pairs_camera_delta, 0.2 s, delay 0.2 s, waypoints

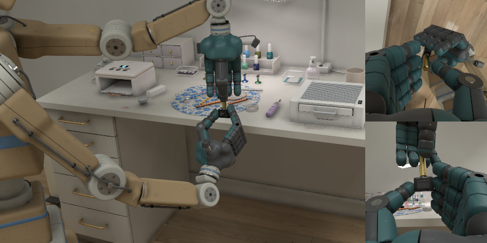R 135 -11 1579, 28 -86 42, 92 13 -36, 31, tips 0 -34 180, 43 22 183, 14 22 183, -14 22 183, -43 22 183. L 127 -95 1556, 7 94 33, -10 34 -94, 19, tips 0 24 181, 43 -20 183, 14 -20 183, -14 -20 183, -43 -20 183. Camera 719, -9 -91 -40

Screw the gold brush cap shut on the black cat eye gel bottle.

R: position x=+0 y=+0 z=+0 rotation rx=-0.4 ry=+0.3 rz=-0.6 grip=-14 thumb thumb_x=+0 thumb_y=+17 thumb_z=-5 index index_x=+0 index_y=-7 index_z=-2 middle middle_x=+0 middle_y=-10 middle_z=-3 ring ring_x=+0 ring_y=-7 ring_z=-2 little little_x=+0 little_y=-7 little_z=-2 | L: position x=+0 y=+0 z=+0 rotation rx=-2.1 ry=-23.1 rz=-8.2 grip=+1 thumb thumb_x=+0 thumb_y=+1 thumb_z=-1 index index_x=+0 index_y=+1 index_z=+0 middle middle_x=+0 middle_y=+1 middle_z=+0 ring ring_x=+0 ring_y=+0 ring_z=+0 little little_x=+0 little_y=+1 little_z=+0
